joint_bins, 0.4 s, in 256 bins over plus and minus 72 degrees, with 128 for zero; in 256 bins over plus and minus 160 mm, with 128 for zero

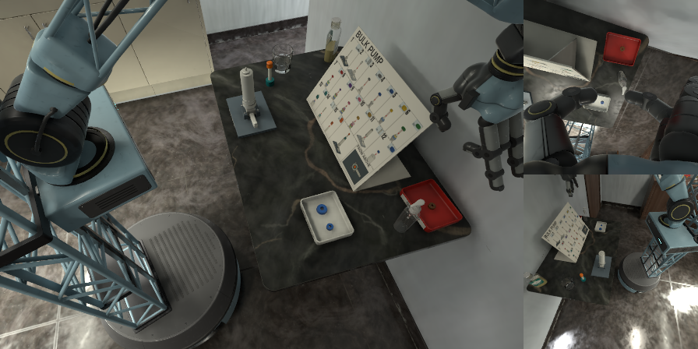R joints 23 45 -13 72 11 64 58, 761 -419 1038, 1 0 -100, -10 -100 -1, 43, tips 0 -34 158, 30 124 158, 0 33 160, -30 124 157. Torso joints 513. Camera 202 -561 1551, 27 48 -83, 84 -54 -4

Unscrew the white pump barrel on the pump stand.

119 119 125 143 129 123 142 80 128 128 128 128 128 128 128 128 128 128 128 128 128
